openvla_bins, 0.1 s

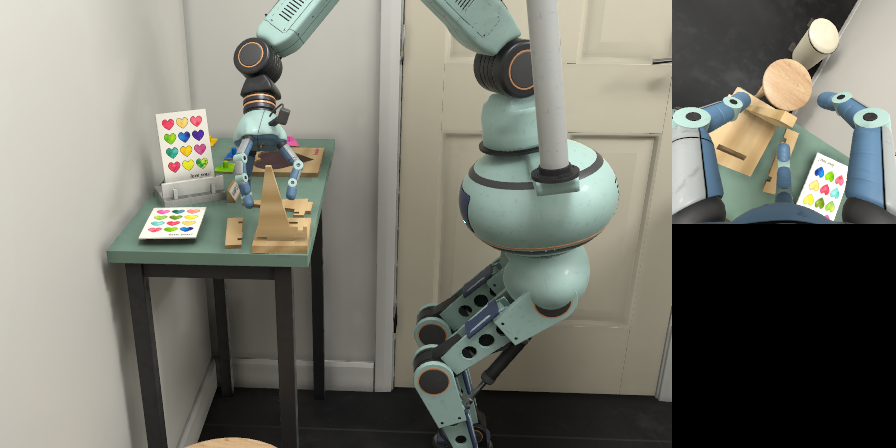R -131 -54 1356, 5 97 -24, -100 4 -5, 85, tips 0 -50 146, 43 26 147, -44 25 147. Camera 586, -1 -92 -39

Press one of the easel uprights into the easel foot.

129 130 129 143 129 128 152 128 128 128 128 128 128 128 128 128
